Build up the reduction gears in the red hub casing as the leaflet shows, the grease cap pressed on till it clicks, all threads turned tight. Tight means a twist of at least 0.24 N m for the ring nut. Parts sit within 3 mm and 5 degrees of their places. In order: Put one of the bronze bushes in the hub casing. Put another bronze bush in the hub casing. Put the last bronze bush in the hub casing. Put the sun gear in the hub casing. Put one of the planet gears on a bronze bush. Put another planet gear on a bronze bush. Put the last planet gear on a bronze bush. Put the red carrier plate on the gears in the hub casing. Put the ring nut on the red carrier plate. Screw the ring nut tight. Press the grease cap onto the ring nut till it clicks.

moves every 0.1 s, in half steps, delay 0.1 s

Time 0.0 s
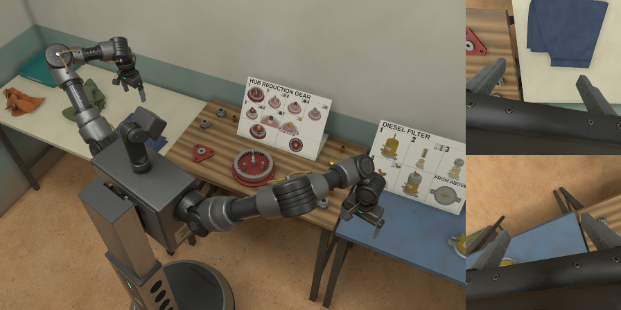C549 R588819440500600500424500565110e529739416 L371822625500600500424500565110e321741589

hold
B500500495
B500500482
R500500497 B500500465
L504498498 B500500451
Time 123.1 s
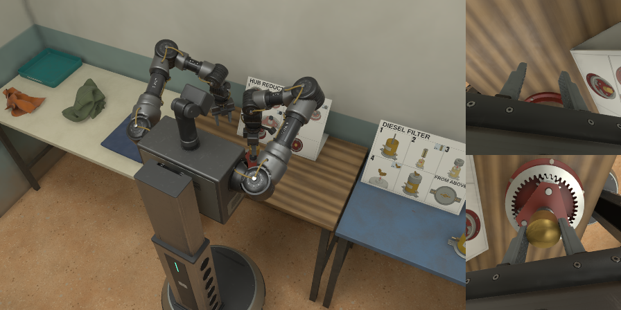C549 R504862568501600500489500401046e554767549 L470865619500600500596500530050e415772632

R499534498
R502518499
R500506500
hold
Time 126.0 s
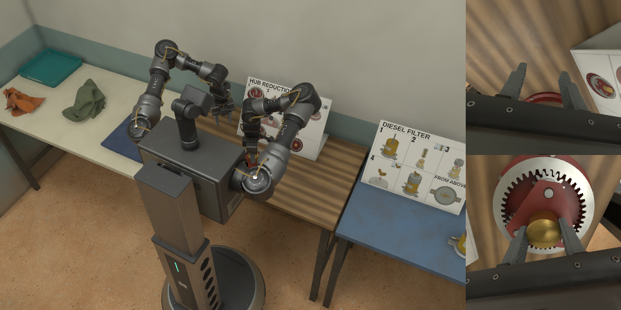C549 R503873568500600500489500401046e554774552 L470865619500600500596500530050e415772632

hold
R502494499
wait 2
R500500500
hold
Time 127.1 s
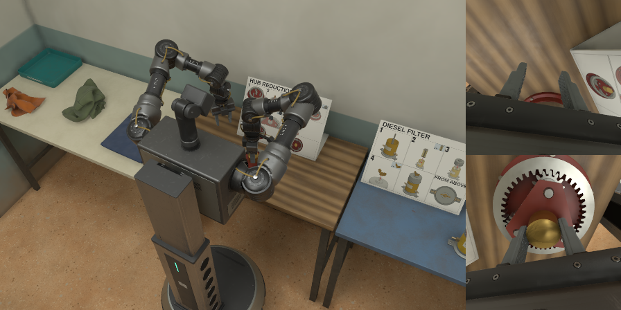C549 R503873568500600500489500401053e554774552 L470865619500600500596500530050e415772632

hold
hold
hold
R499492498
R502474499
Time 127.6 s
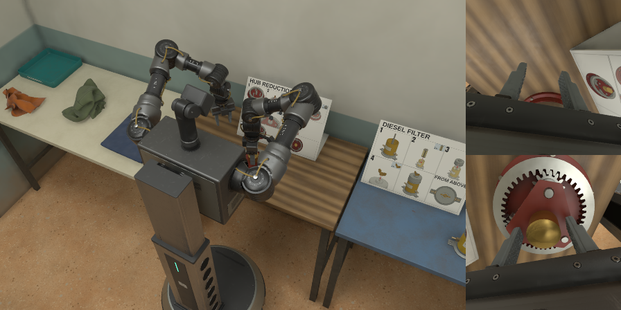C549 R503873568500600500489500401067e554774552 L470865619500600500596500530050e415772632

R502450499
R500426497
R495410494
R491404487
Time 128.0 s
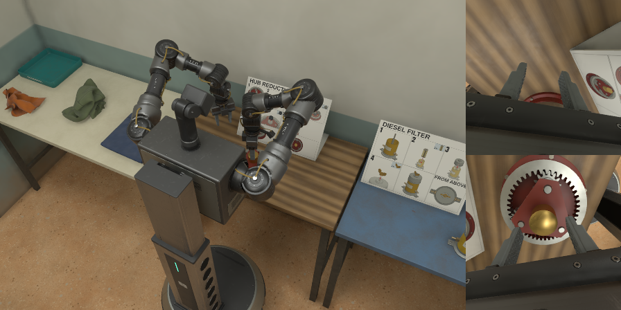C549 R503860568500600500489500401067e555764548 L470865619500600500596500530050e415772632

R486408478e494426462
R484420475e491434464
R485438476e491448472
R487456482
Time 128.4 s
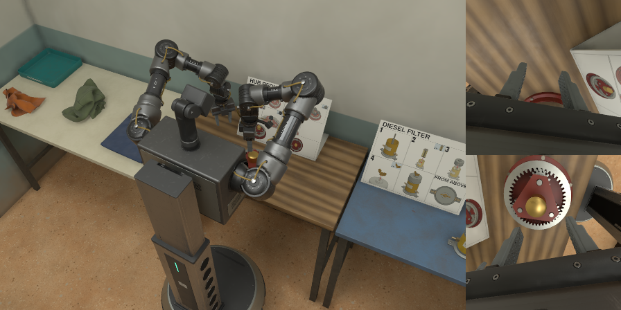C549 R500844563500600500489500401067e553751541 L470865619500600500596500530050e415772632

R492472489
hold
hold
R502500499
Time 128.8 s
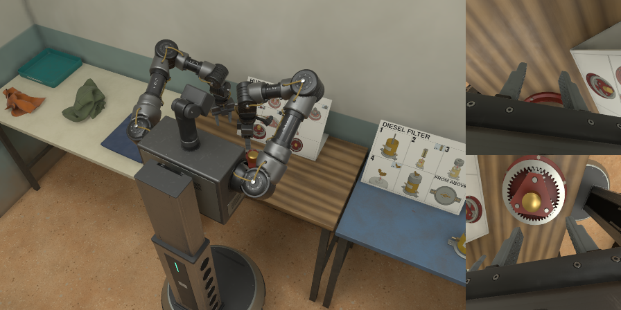C549 R499840562500600500489500401067e553748539 L470865619500600500596500530050e415772632

hold
hold
hold
hold
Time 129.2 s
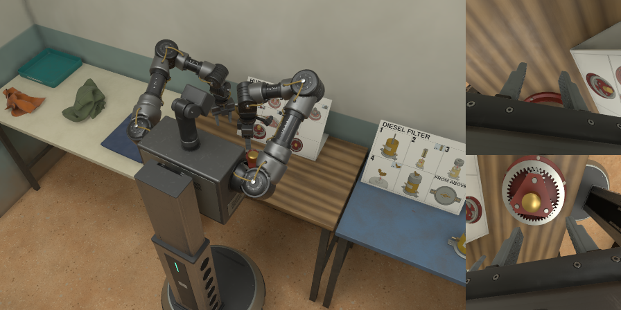C549 R500840562500600500489500401067e553748539 L470865619500600500596500530050e415772632

hold
hold
hold
hold
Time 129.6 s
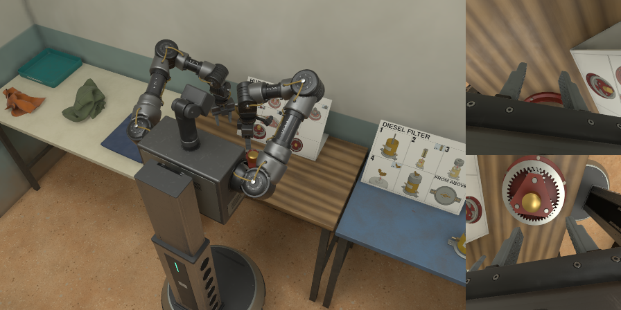C549 R500840562500600500489500401067e553748539 L470865619500600500596500530050e415772632

hold
hold
hold
hold
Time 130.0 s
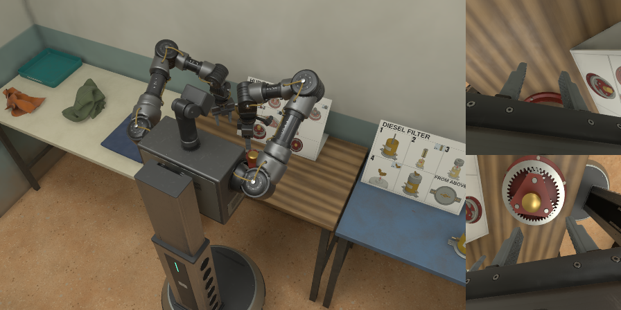C549 R500840562500600500489500401067e553748539 L470865619500600500596500530050e415772632

done
